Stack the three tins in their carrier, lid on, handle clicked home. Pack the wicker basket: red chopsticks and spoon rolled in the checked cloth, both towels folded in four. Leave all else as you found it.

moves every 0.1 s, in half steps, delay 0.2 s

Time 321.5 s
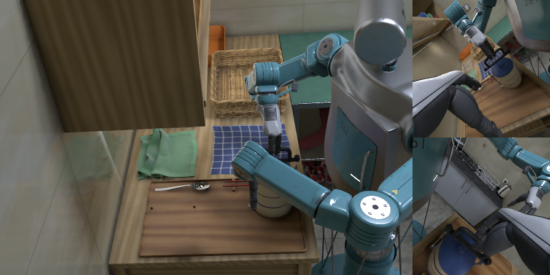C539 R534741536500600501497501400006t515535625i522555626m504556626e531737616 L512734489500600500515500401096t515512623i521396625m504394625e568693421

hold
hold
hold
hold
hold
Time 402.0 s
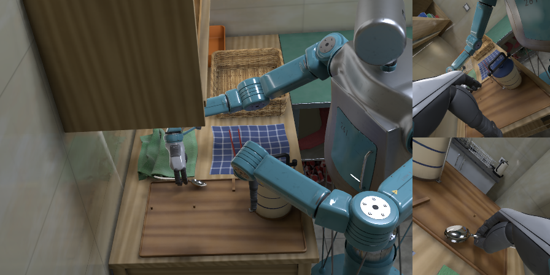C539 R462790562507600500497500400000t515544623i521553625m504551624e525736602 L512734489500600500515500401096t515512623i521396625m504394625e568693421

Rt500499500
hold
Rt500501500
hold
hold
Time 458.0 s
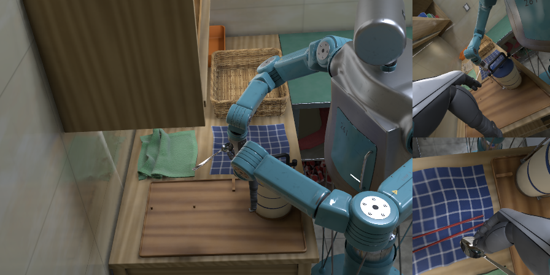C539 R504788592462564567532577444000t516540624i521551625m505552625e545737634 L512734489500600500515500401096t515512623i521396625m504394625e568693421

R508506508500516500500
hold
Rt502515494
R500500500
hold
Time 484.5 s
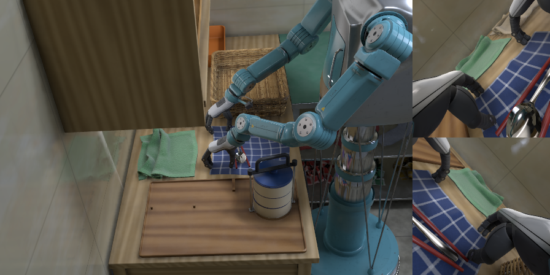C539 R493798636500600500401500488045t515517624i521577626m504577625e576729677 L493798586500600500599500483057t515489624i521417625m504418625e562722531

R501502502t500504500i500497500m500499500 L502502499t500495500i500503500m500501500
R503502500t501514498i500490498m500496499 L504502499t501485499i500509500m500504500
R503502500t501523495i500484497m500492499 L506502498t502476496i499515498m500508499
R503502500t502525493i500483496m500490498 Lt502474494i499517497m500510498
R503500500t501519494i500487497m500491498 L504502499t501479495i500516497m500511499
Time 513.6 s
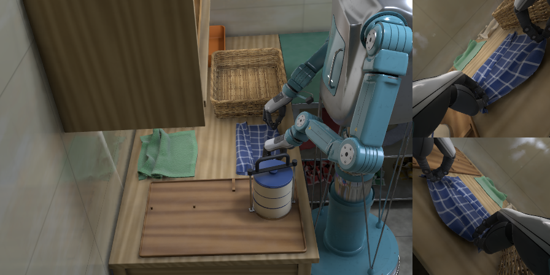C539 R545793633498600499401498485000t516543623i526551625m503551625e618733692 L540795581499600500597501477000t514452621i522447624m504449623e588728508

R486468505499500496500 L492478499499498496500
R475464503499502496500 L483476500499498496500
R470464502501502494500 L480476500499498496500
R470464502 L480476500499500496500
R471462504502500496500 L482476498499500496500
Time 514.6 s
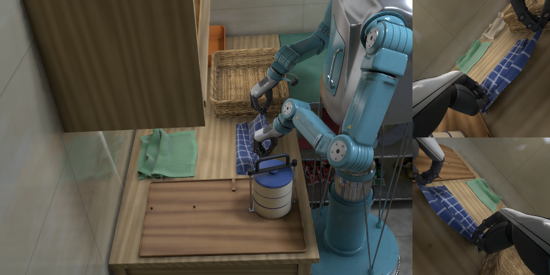C539 R532777635508600501401508487000t516543623i526551625m503551625e602733691 L532784580507600498598492480000t515452621i523447624m504449623e580725508

R454484504500502493500 L467486499497498492500
R458484503500502493500 L470486499498498494500
R475490503 L482492498
R491496501 L494500499
hold
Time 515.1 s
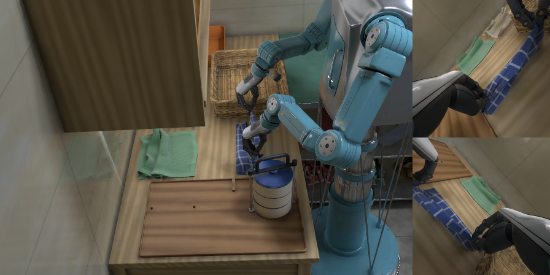C539 R522773635514599501402514489000t516543623i526551625m503551625e592733687 L524780581514599498597486482000t515452621i523447624m504449623e573723511

hold
hold
hold
R484504502500500497500 L487502499499500498500
R465508503 L473506500499498496500
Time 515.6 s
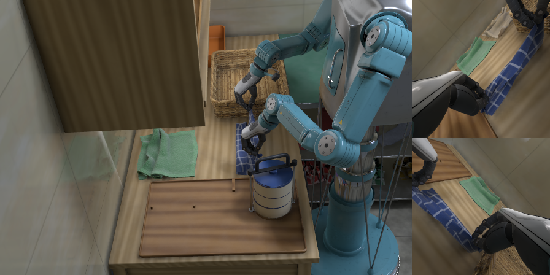C539 R522773635514599501402514489000t516543623i526551625m503551625e592733687 L524780581514599498597486482000t515452621i523447624m504449623e573723511

R456510504502500496500 L464508498499498496500
R456510504501500494500 L466508497499498496500
R458508503 L467506499499498496500
R458510503500500497500 L467506499498498494500t503485493
R461518504501500494500 L469512498498500494500
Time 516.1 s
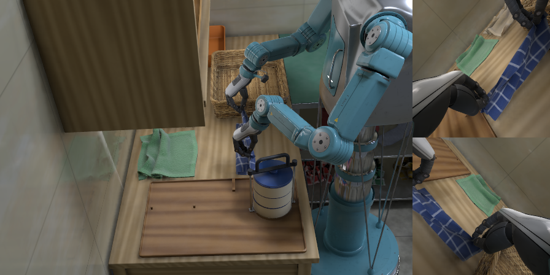C539 R512775635518598502402518489000t516543623i526551625m503551625e583731684 L516782581518598497597482483000t515452621i523447624m504449623e568722515

R462526502501500494500 L469516498499500496500i497514494
R464530504501500494500 L472520498499500496500m500503498
R465530503501500494500 L472520498498500494500
R464530504501500494500 L472520498498500494500
R465530503502500496500 L473518500498500494500i500516493
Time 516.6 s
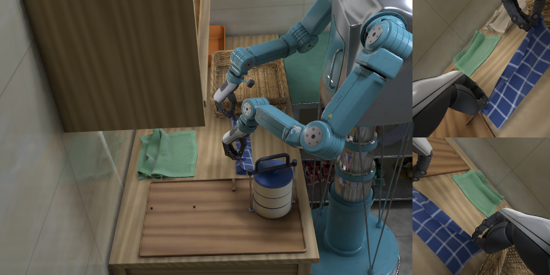C539 R502781636524597502404524489000t516543623i526551625m503551625e575729678 L509785581523597497596476484000t514452621i520446625m504449623e564721520

R471530504502500496500 L477520499
R480530502500500497500 L483520497498500497500
R482530503500500497500 L486520498498500497500
R482530503500500497500 L486520500499500496500
R482530503502500496500 L486520498499500496500
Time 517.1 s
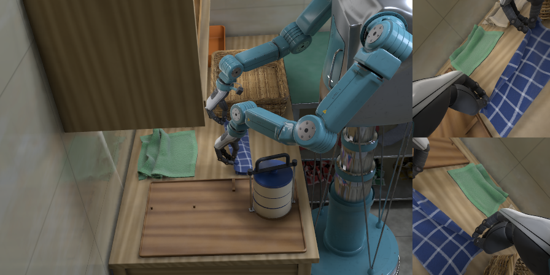C539 R495788636528596503405528489000t516543623i526551625m503551625e568726672 L503790581528596495595472484000t515452621i522447624m504449622e560720526

R484528502502500496500 L486518498499500496500
R490518503500500497500 L492512499
R497506502
hold
hold
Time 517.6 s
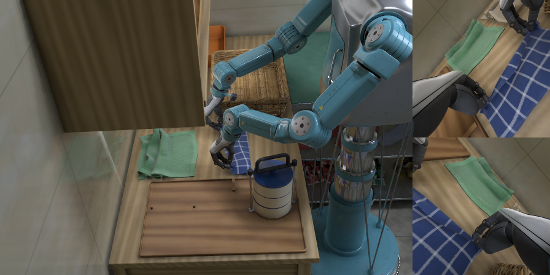C539 R492794636531595503406531489000t516543623i526551625m503551625e564723668 L500793581531595495594469484000t515452621i522447624m504449622e558720530

hold
hold
R498508504 L499506498
R497514502 L497512500
R494516502 L496514498
R494516502 L496512498
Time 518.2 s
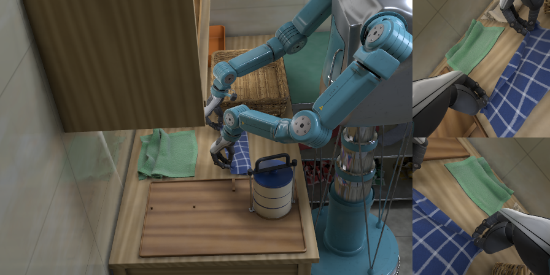C539 R492794636531595503406531489000t516543623i526551625m503551625e563723668 L500794581531595495594469484000t515452621i523447624m504449622e558720530

R496510501
hold
hold
L500502497
Li497514494m501503499
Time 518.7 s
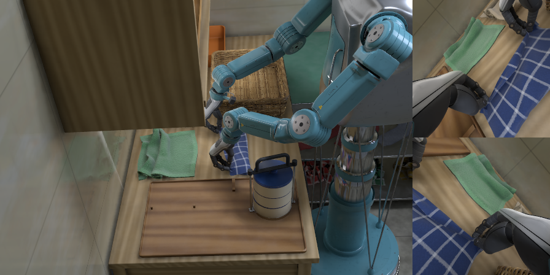C539 R491797636531595503406531489000t516543623i526551625m503551625e562722666 L500796581531595495594469484000t515452621i523447624m504449622e558720531

R497500502t502515494i494489495m501496497 L497500500t502491496i498510496m500501500
R495498503t500503499i495497498m501501499 L496498501t501503501i499502499m500496502
R494496502t500491501i496507500m501509500 L494496499t501514503i500495500m500491503
R496498501t500493502i498504501m501505501 L494496499t501512503i500496500m500493502
R494496499t501487502i499510501m500510501 L494496502t501514502i500491500m500491501
R493496497t500494501i500505500m500504501 L494498502t500506501i500497500m500497500
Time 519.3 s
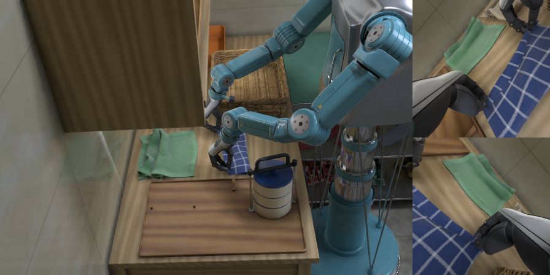C539 R490796636531595504406531489004t515538624i521556625m504557625e561721666 L499795581531595495594469484004t515461623i521443625m504442625e558719532

R493496497t500492500i500508500m500508500 L494496502t500508500i500493500m500493500
R494496499t500500499i500501500m500501500 L494494502t500503500i500497500m500497500
R494486499t500495500i500505500m500505500 L492486503t500508500i500492500m500492500e489488498
R494476499t500492500i500508500m500508500 L491476501t500508500i500492500m500492500
R493470500 L490470500
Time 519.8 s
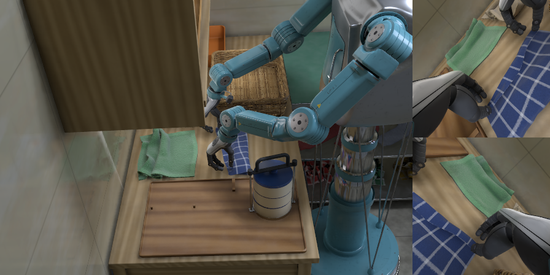C539 R488795636531595504406531489019t515530624i521564626m504564625e560720665 L497794582531595495594469484022t515471624i521435625m504434625e556718532

R496472498t500499500i500501500m500501500 L492470499t500502500i500498500m500499500
R510476490499502506500t500497500i500503500m500503500 L492460496501500504500t500506500i500495500m500495500
R526478479500504510500t500492500i500508500m500508500 L495452489501502509500t500510500i500491500m500491500
R536480472499504513500t500485500i500514500m500514500 L496448488501502512500t500509500
R538480470499504513500t500482500i500517500m500517500 L495448486501502512500
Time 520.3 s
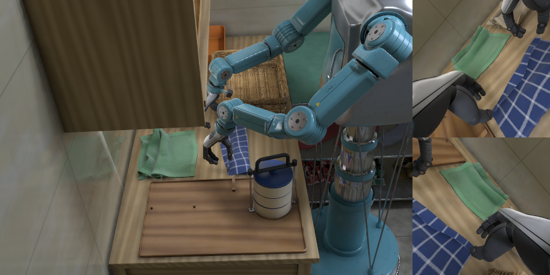C539 R490788634527596503404527490037t515521624i521573626m504573625e564723668 L495784581527596496595472484042t515481624i521425625m504425625e555716527

R536480472499504513500i500513500e537524518 L493448487502502513500
R536480472499504513500m500507500 L495448489504502512500
R537480473499502513500 L495448489503502510500
R536480472498502514500 L496446488503502510500
R535482473498504511500 L495448486501502512500
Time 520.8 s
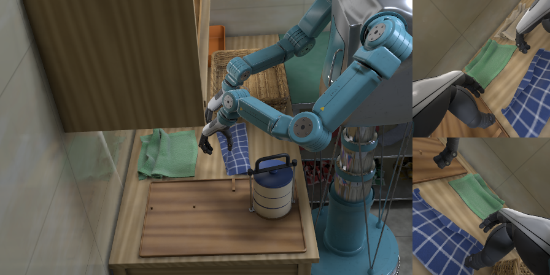C539 R499782626515599501401515493072t515504624i521591626m504590626e574729672 L493770577516599497597483481052t515487624i521420625m504420625e556713518

R533482474498504511500 L495452489501502512500
R522488482 L497470495
hold
R500500500500500500500 L500500500
hold
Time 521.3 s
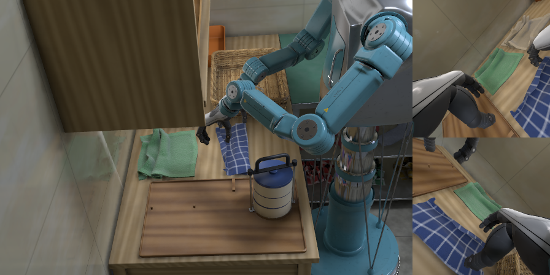C539 R506778621507600500400507496072t515503624i521591626m504590626e581733672 L492760575509600498598491480052t515487624i521420625m504420625e557711514

hold
L500500500
hold
hold
hold
